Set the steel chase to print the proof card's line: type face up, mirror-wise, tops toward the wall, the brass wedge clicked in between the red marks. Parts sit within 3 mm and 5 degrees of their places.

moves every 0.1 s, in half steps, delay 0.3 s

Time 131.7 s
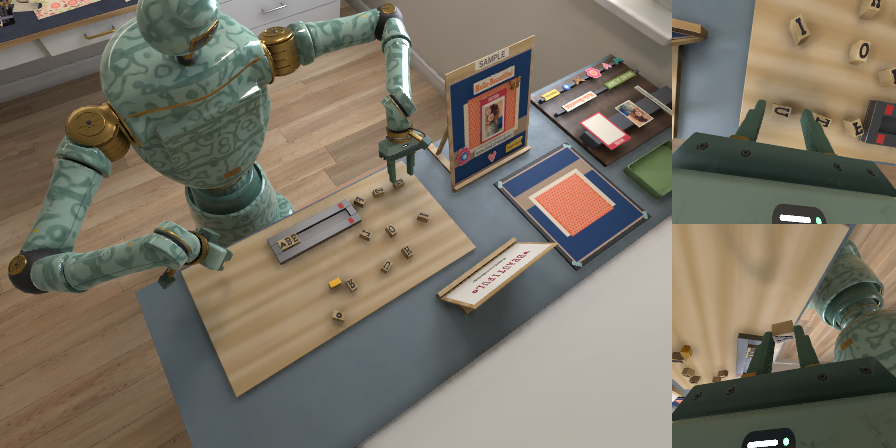C562 R439706337514593535407500537029e363674311 L552716402519593468413501451050e538658492

R525500516499462498500
R522500515497462499500
R522498515498462501500
R524498514500462500500
R524500514500462500500
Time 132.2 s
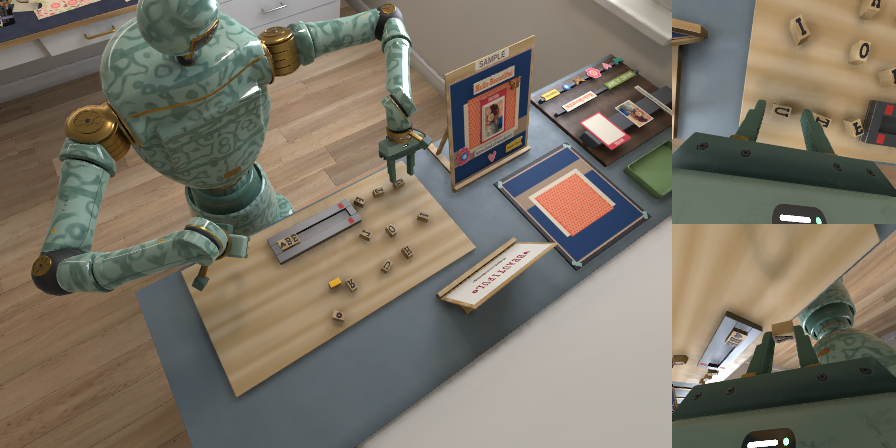C562 R446706341501593537400500502029e376670310 L552716402519593468413501451050e538658492

R524498514500464500500
R524498514499462498500
R524500514499462498500
R524498514500462500500
R524498514500462500500
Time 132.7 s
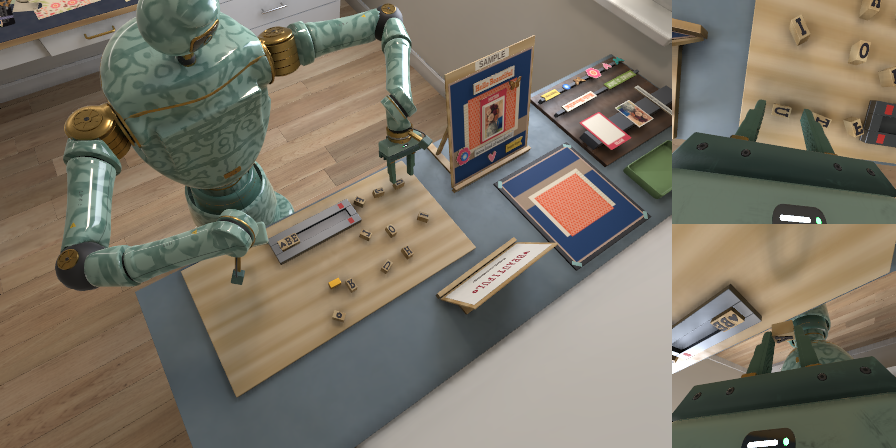C562 R453706345488593535406500467029e390664312 L552716402519593468413501451050e538658492

R524498514500462500500
R523500512499464498500
R525500511499462498500
R525498511500462500500
R525498511500462500500
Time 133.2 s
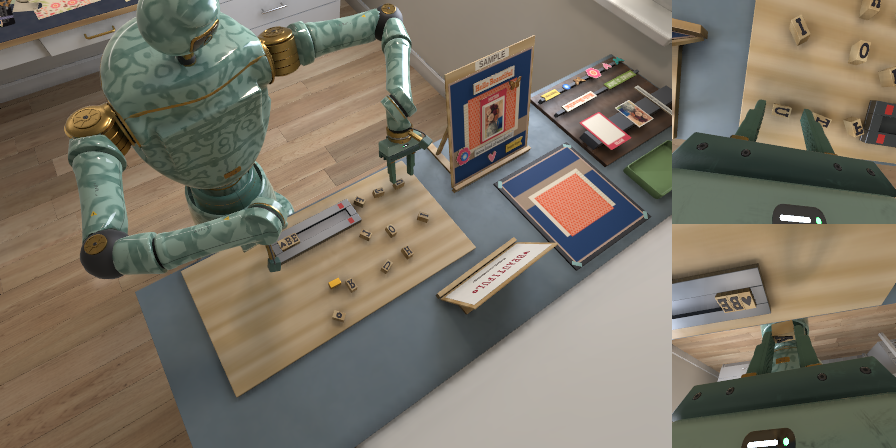C562 R460706349476593529424500435029e403658317 L552716402519593468413501451050e538658492

R526500513499462498500
R525498511499462498500
R525498511500462500500
R525500511500464500500
R526500513499464498500
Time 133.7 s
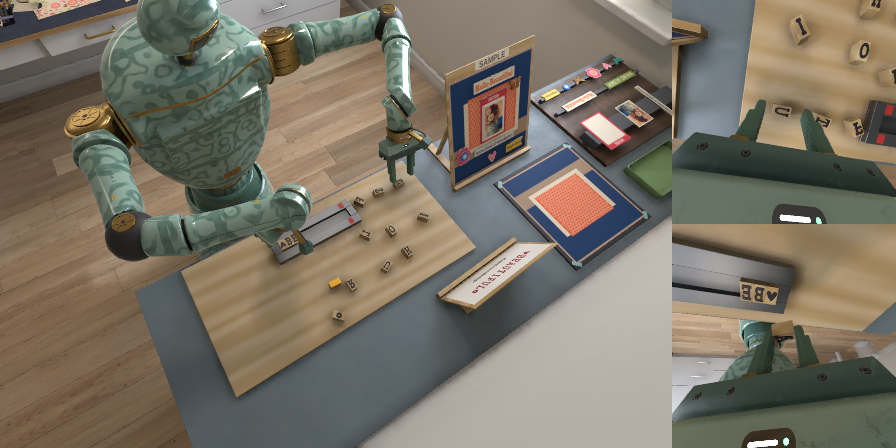C562 R467706352468593518452500412029e415652324 L552716402519593468413501451050e538658492

R527500512499462498500
R526502510500462500500
R526502510500462500500
R526504510500462500500
R527504512499462498500
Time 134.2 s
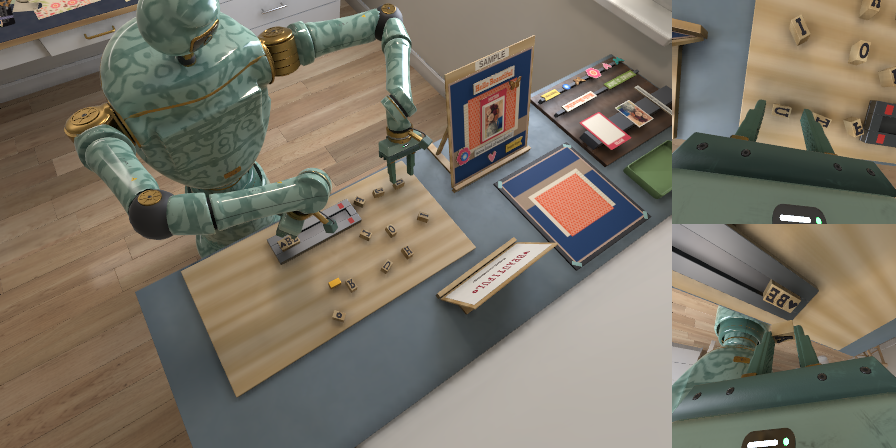C562 R474706355463593505486500401029e425647334 L552716402519593468413501451050e538658492

R527506512499462498500
R525510509500462500500
R522516506500462500500
R516522505499462498500
R508524502499464498500
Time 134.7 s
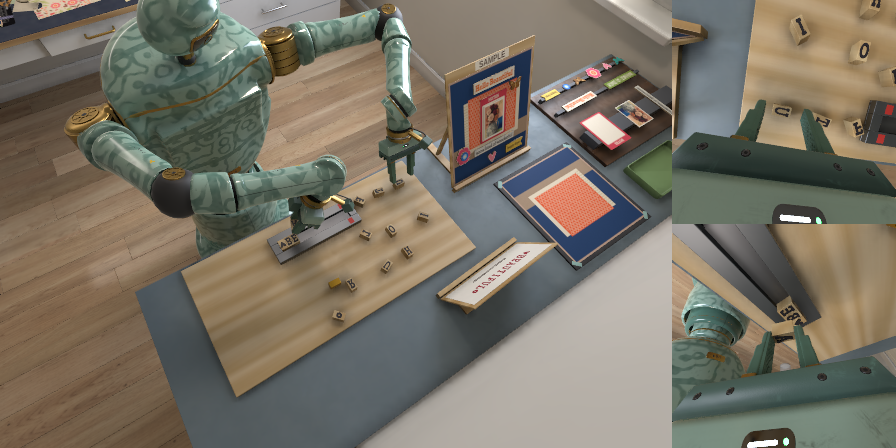C562 R482708358464593492522500403029e433646343 L552716402519593468413501451050e538658492

R502522499502470499500
R499516498502482499500
R500510500500494500500
R500504500
hold
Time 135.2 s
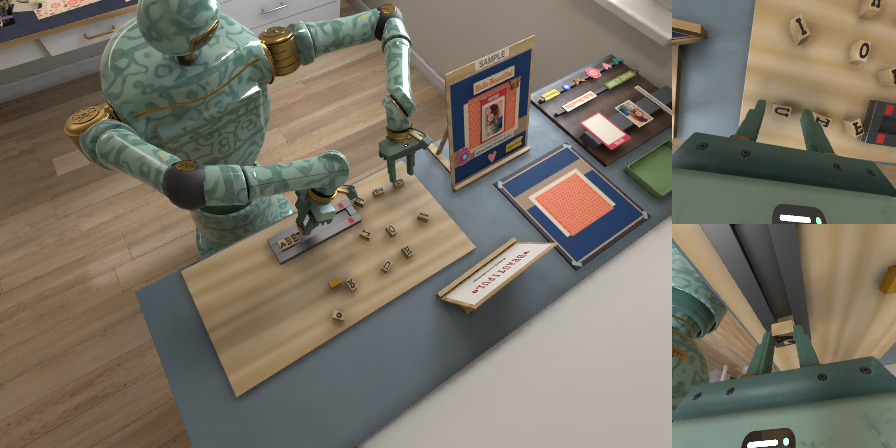C562 R485713358468593481552500414029e435647345 L552716402519593468413501452050e538658492

hold
R498510501 L500512500500502500500
R500520500 L502526499500504500500
R500522500 L502530499502504499500
R498516501 L500524500
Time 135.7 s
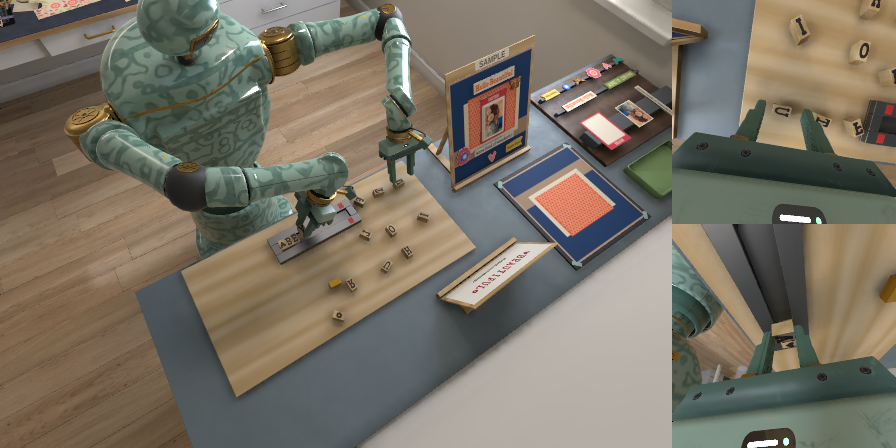C562 R485715358469593481553500415029e435648345 L552716402519593467412501452050e538658492

R496514500 L498518501
R495512498 L498510501500500500490
R494508497 L498504501
R494506497 L498502501499500498460
R495506498 L499500503499500498460
